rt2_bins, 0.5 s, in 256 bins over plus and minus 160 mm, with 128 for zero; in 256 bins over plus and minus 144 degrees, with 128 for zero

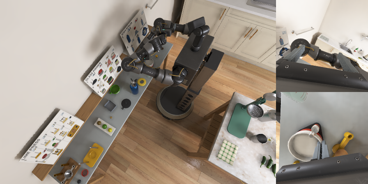R 509 5 855, 0 0 -100, 82 57 0, 3. L 327 -81 1391, 17 -97 -18, -96 -21 20, 110. Base. Camera -6 811 2250, 25 -30 -92, -85 -52 -7

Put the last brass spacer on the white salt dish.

0 124 128 149 129 129 126 218 185 181 111 128 128 128 115 128 128 128
